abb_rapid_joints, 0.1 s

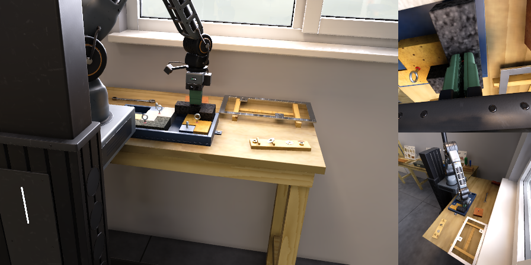R joints 39 30 117 -1 33 -128, 371 -252 83, 0 0 -100, 100 0 0, 4. Torso joints 515. Base. Camera -794 -443 497, 90 14 -41, 17 -99 4
MoveAbsJ [38.9,29.5,117.4,-0.5,33.0,-128.4], vmax, fine, tool0;
g_MoveTo 4.0;
Set_torso [515.4];
Set_base [0.0,0.0,0.0];

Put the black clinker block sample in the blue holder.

MoveAbsJ [38.8,30.1,117.5,-0.7,32.3,-128.1], vmax, fine, tool0;
g_MoveTo 0.0;
Set_base [0.3,0.0,0.0];
